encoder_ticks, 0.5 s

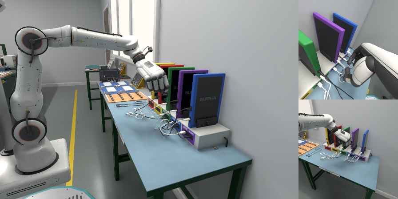R joints -3 4 93 -61 79 77, 653 -93 213, 29 4 -95, 17 -99 1, 4, tips 25 48 155, 26 85 157, 9 62 105, -14 57 94, -30 56 84. Torso joints 272. Base. Camera 187 -812 452, 47 83 -30, 88 -48 2
2016,2091,3101,1354,2949,2920,4,25,48,155,26,85,157,9,62,105,-14,57,94,-30,56,84,272,0,0,2048

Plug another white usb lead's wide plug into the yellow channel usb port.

1985,1999,3197,1474,2797,2781,4,25,48,155,25,85,157,9,61,105,-14,57,94,-30,56,84,272,0,0,2048
